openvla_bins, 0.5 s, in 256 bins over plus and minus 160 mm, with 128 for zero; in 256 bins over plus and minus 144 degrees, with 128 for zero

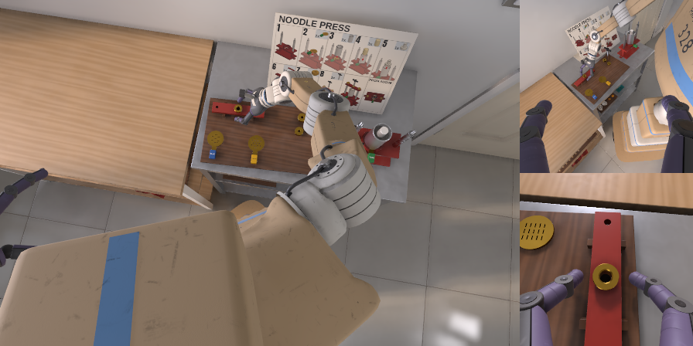R -72 -223 1174, -61 8 79, 12 -97 19, 54, tips 0 -35 146, 0 35 146. L -332 63 557, 62 -32 71, 58 80 -15, 126, tips 0 75 146, 0 -74 147. Base. Camera 1921, 0 -19 -98

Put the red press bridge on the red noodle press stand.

128 128 128 128 128 128 81 128 134 128 128 121 128 128 128 128 128 128 128 255 128 128 128 128 128 128 128 128 128
